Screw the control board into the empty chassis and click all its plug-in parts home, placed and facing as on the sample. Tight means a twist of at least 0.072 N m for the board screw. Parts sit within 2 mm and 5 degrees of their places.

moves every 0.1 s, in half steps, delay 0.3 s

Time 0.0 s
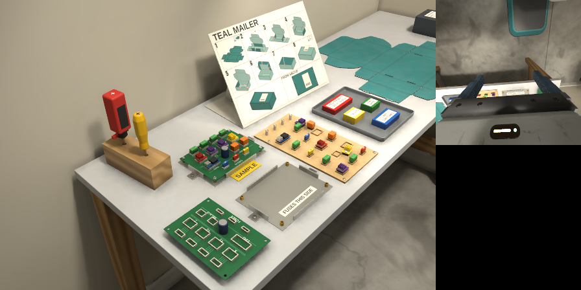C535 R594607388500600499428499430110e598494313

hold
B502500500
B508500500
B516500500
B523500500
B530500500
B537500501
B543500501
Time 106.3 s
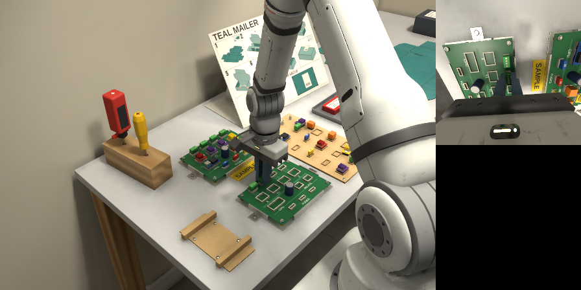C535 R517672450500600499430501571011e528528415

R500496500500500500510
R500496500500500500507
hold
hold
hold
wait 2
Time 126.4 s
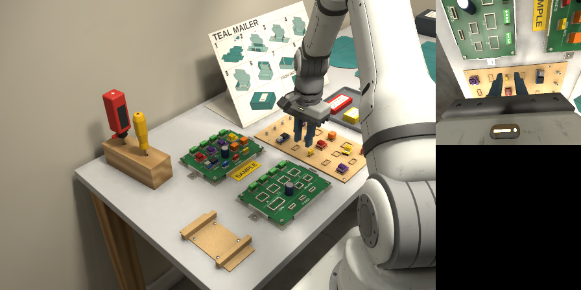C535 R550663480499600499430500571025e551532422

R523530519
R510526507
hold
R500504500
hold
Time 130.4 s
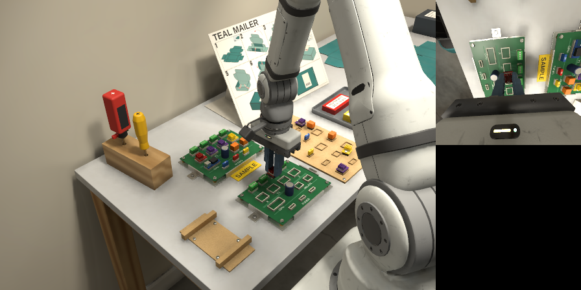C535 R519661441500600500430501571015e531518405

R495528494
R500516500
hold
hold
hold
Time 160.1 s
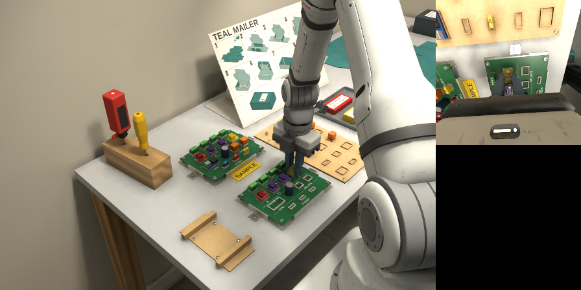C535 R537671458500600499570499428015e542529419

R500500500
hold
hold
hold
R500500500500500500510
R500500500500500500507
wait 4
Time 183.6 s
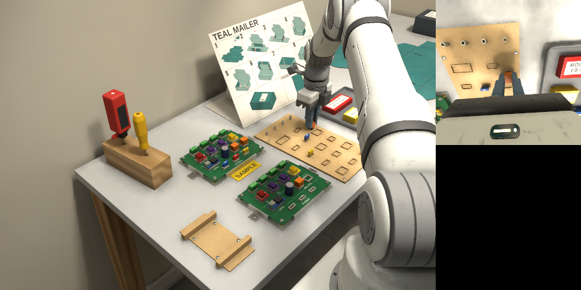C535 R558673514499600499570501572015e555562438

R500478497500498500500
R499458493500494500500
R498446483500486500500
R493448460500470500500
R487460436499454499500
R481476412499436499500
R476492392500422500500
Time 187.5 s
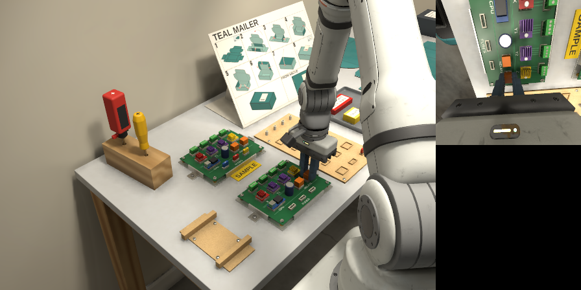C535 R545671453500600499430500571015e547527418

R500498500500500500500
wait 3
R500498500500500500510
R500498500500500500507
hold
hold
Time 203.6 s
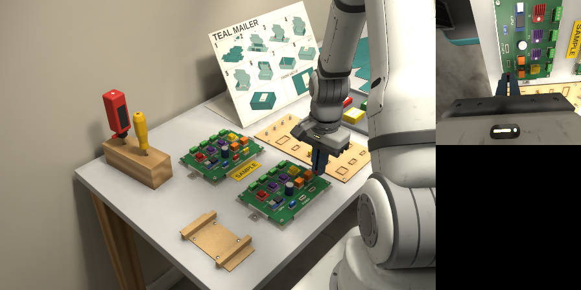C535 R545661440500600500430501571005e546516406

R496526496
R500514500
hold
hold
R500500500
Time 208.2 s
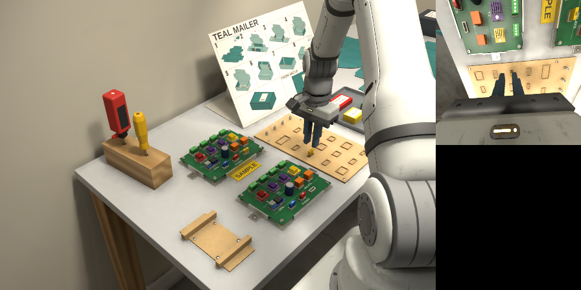C535 R551665478500600499430501571015e552534423

R500504500
R500500500
hold
hold
R500500500500502500500
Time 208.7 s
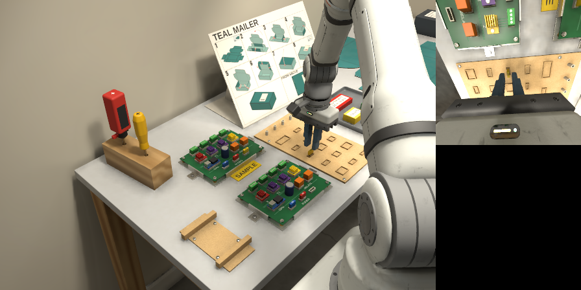C535 R552669480500600499430500571015e552536425

hold
hold
hold
R496512496500494500500
R496524493500490500500
R497526494500492500500
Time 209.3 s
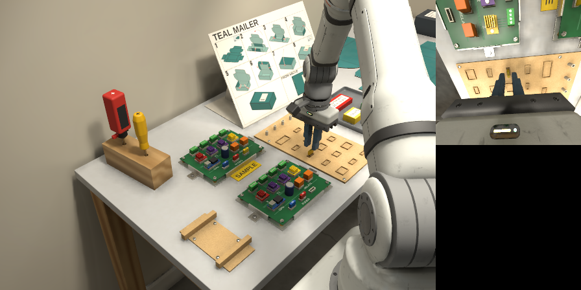C535 R552669480500600499431500572015e552536425

R499518499
R499510499
hold
hold
R500498500500500500485
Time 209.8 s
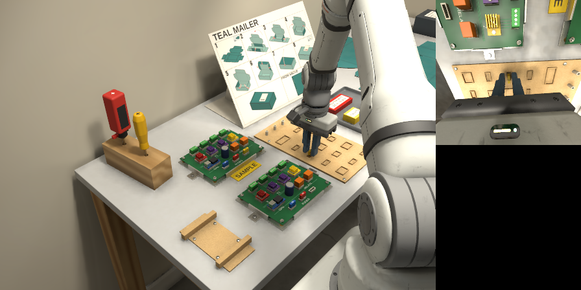C535 R551674479500600499427500568015e551539427

hold
hold
hold
hold
hold
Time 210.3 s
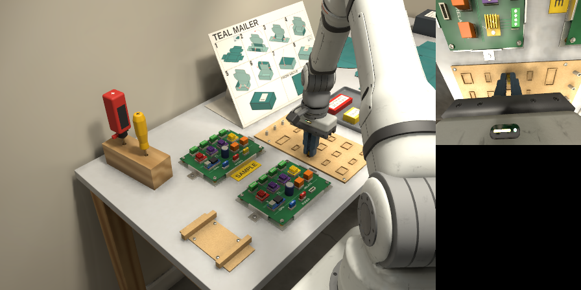C535 R551674479500600499427500568005e551539427

R500490500
R501476499
R500456492
R497444479
R493448454500502500500
R490462430
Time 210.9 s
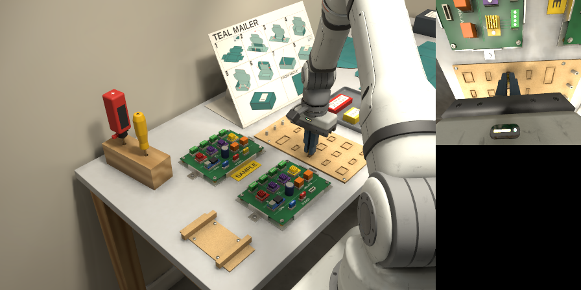C535 R551669479500600499427500568005e551535424

R487480403500502500500
R484494386499504499500
R484502389
R487506406499502501500
R491520432499502501500
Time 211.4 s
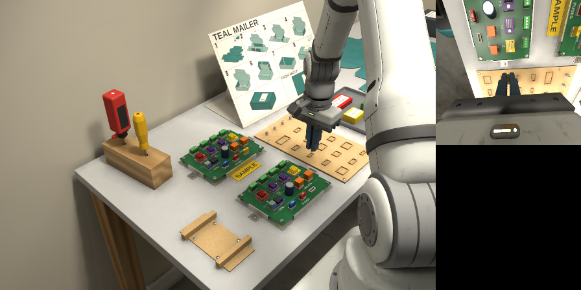C535 R548661458500600500428500570005e549521413

R495534456
R497538479
R499528496
R500514500
hold
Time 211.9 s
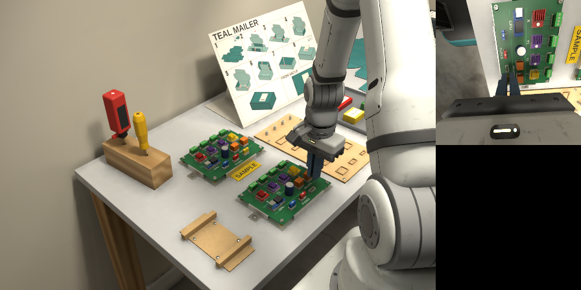C535 R546667442500600499429501571005e548521412

R500500500
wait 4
R500506500
R501512501
R501514501
R500516500
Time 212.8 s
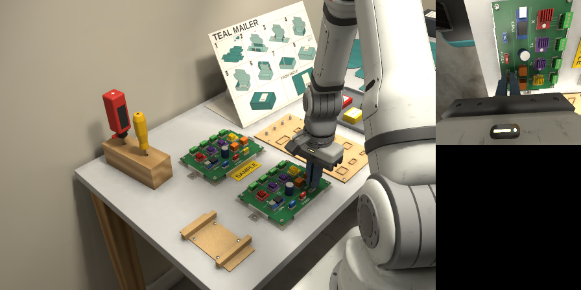C535 R546669442500600499429501571005e547522413

R500518500
R500524500
hold
hold
R500516500
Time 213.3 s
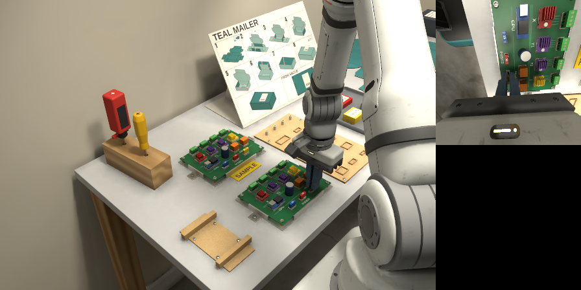C535 R546670442500600500429500571005e547523415

R500510500
hold
R500508500
hold
hold
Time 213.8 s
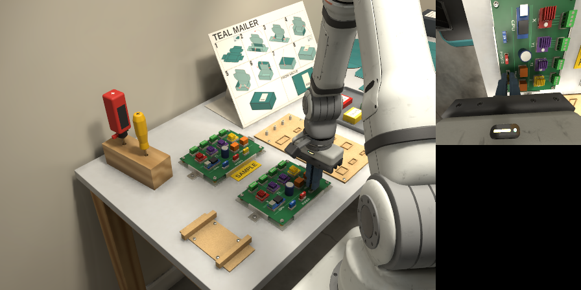C535 R546670442500600499429501571005e547523414

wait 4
R500506500
R501506501
R501506499
hold
R500506497
hold
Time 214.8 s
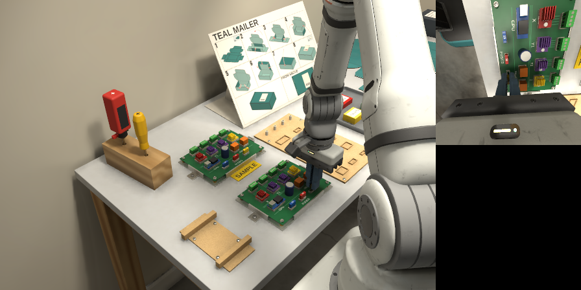C535 R546670442500600499429500571005e548523414

R497504497
hold
R497506500
R500506503
R498506504
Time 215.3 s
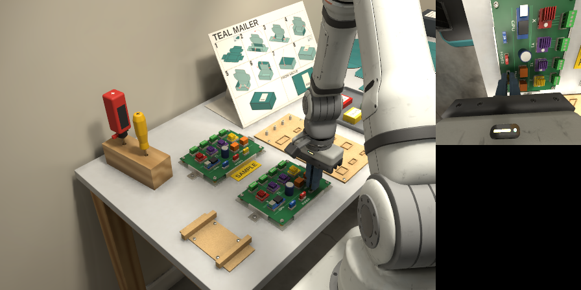C535 R546670442500600499429501571005e547523414

R500506506
R503506506
hold
R504504502
R506506500
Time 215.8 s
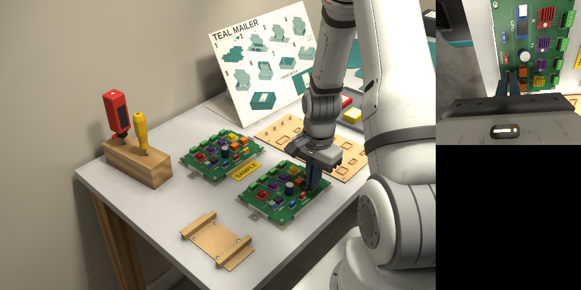C535 R546670442500600499429501571005e547524415

R506506497
R503506494
R502504493
R499506493
R497506491
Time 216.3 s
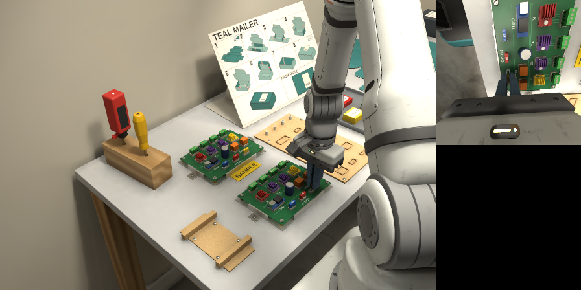C535 R547670442500600500429500571005e548523414

hold
R499506490
R496506490
hold
R497506494
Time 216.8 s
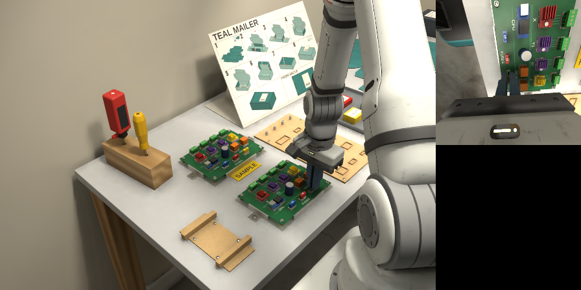C535 R546670442500600500429500571005e548523414

hold
R497506497
R497506500
R497506503
R496506504
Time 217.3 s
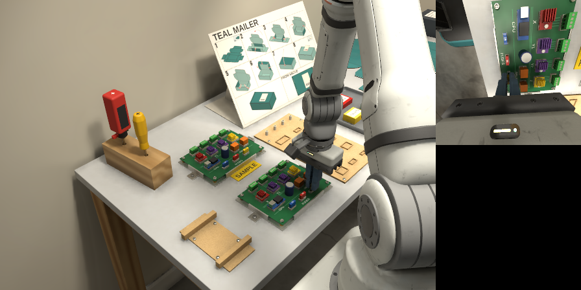C535 R546670441501600500429501571005e547523414

R497506506
R498506507
R500506508
R501504507
R504504507
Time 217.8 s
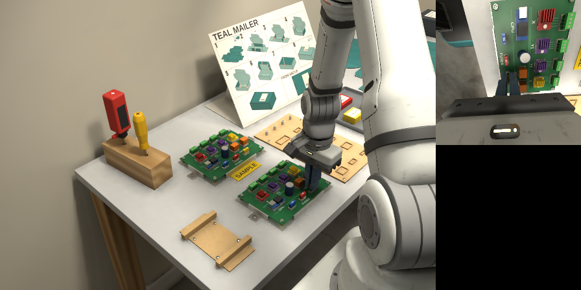C535 R545670442500600499429501571005e547523414

R504506504
R506506500
R506504497
hold
R504506496
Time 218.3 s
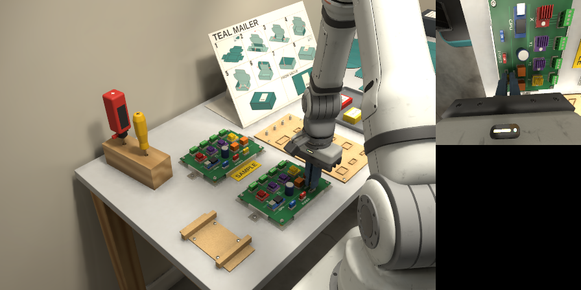C535 R546670443500600499429500571005e547524415

R504506496
R504504496
R504504496
hold
R502506496
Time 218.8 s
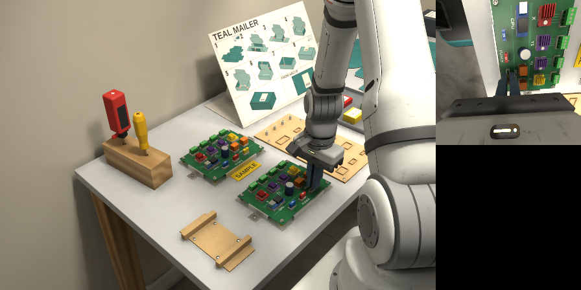C535 R547670442500600499429500571005e548523414

hold
R502506493
R500506492
R500506489
hold
R501506486
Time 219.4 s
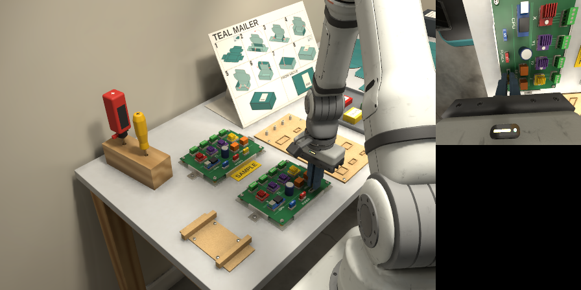C535 R547670442500600500429500571005e548523414

R499506484
R501506483
hold
R500506497
R499502501
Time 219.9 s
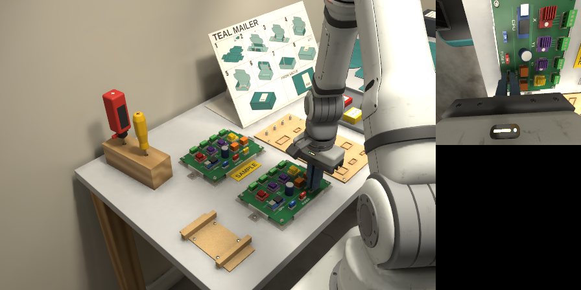C535 R547670440500600500429500571005e548523414

R499500499
R500504497
R500508500
R500508500
R500508500
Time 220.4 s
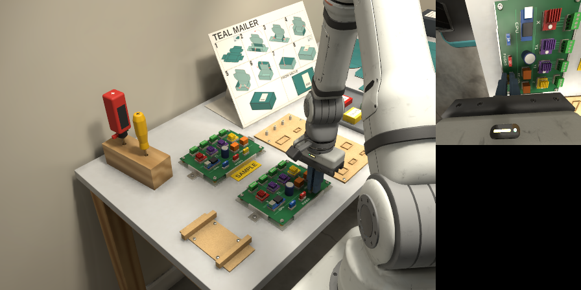C535 R546672440500600499429501571005e548524415

R500510500
hold
hold
R500510500499500501500
R500508500
hold
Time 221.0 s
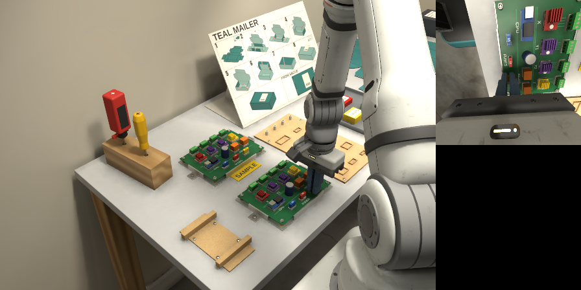C535 R546672440500600499429501571005e548524415

R500500500
hold
hold
hold
hold
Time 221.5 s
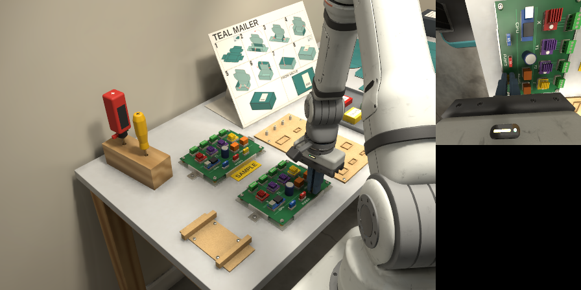C535 R546672440500600499429501571005e548524415

R501508501
R500514500
hold
hold
R500506500
R500500500
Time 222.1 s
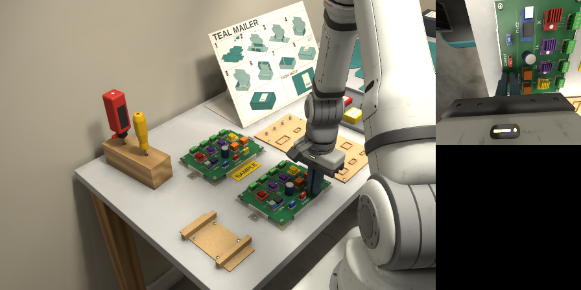C535 R546672440500600499429501571005e548524415

R500498500
hold
hold
R501510501
R500520500
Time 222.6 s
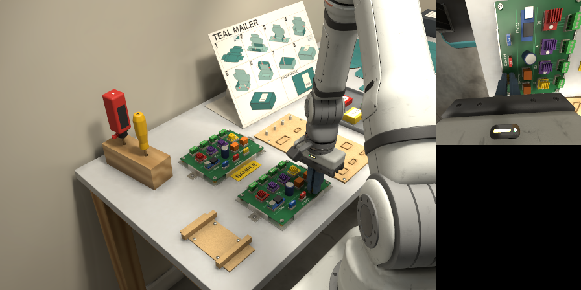C535 R546672440500600499429501571005e548524415

R500520500
R500518500
R500510500
R500500500500500500500
R500498500
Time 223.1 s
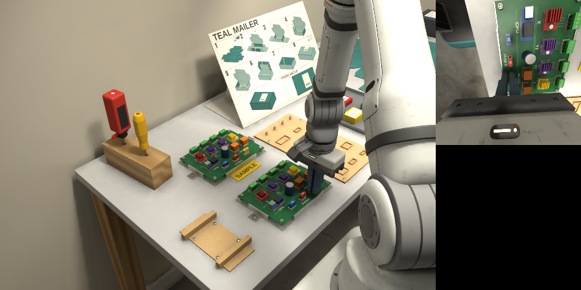C535 R546672440500600499429501571005e548524415

hold
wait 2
R500508500
R500516500
R500520500
R500524500
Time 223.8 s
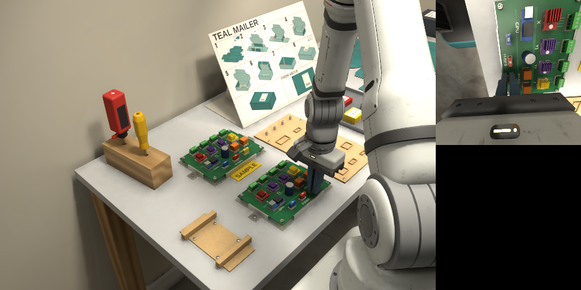C535 R546672440500600499429501571005e548524415

R500526500
R500524500
R500512500
R500500500
R500498500
hold
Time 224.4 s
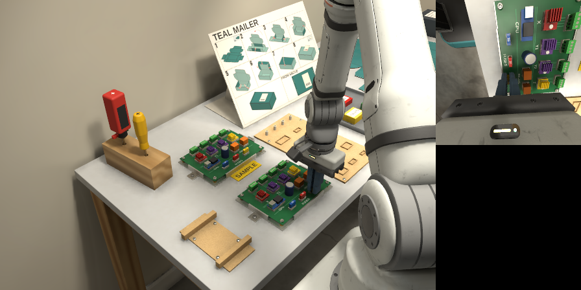C535 R546672440500600499429501571005e548524415

hold
hold
R500508500
R500516500
R500522500
R500530500
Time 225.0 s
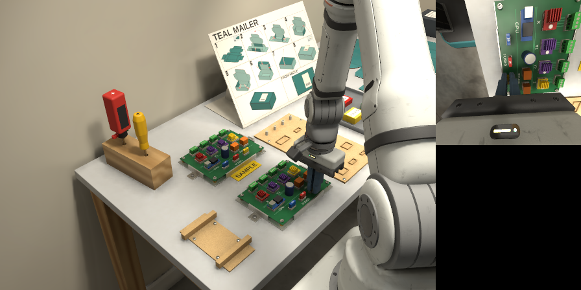C535 R546672440500600499429500571005e548524415

R500532500
R500528500
R500514500
R500502500
R500498500
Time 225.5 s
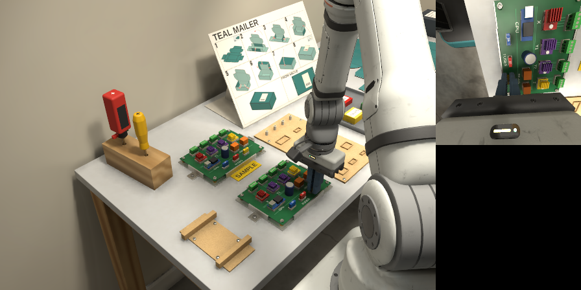C535 R546672440500600499429500571005e548524416

hold
hold
R500488500
R500480500
R500484500
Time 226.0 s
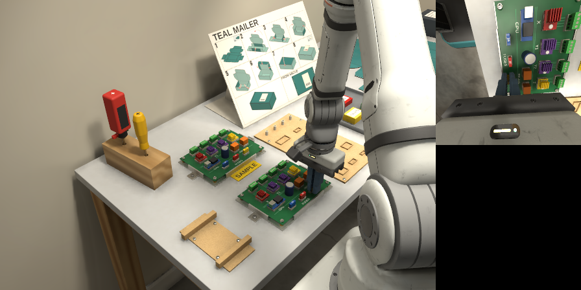C535 R546672440500600499429501571005e548524415

R497492503
R493498507
R491500508501502499500
hold
R499500501
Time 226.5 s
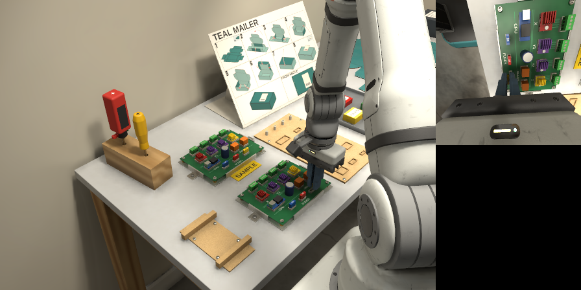C535 R545669441500600499429501571005e547522413

hold
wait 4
R500506497
R500512497
R501516499
R500516500
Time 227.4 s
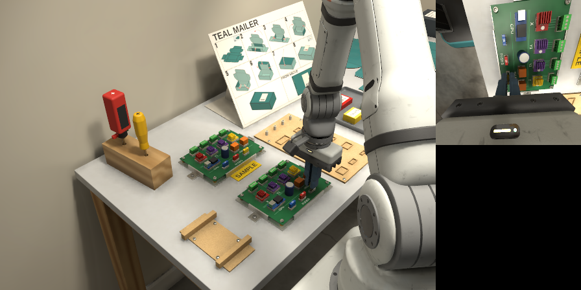C535 R545669441500600499430501572005e547522413

R500518500
R501520499
hold
hold
R500504500
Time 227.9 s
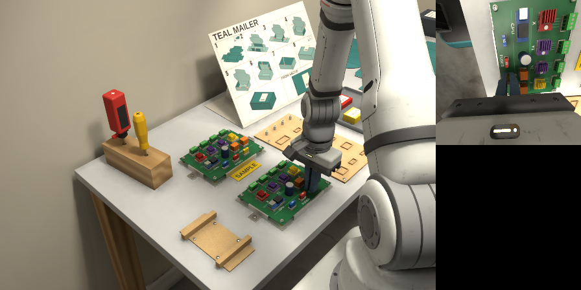C535 R545672441500600500430500571005e547524415

R500498500
R501496499
hold
hold
R500500500
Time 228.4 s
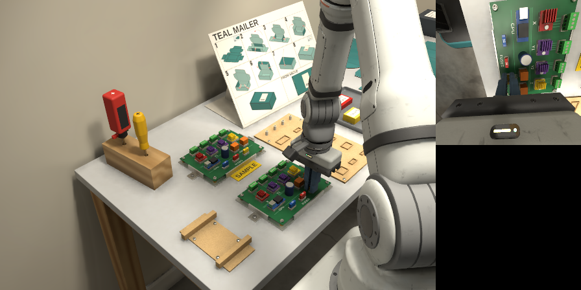C535 R545672441500600499430501571005e547524415

hold
hold
hold
R500500500500500500510
R500500500500500500507
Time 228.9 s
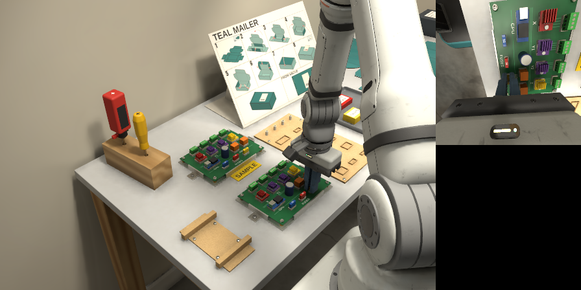C535 R545672441500600499430501571005e547524415

hold
hold
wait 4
R501488499
R500476500
R497460500
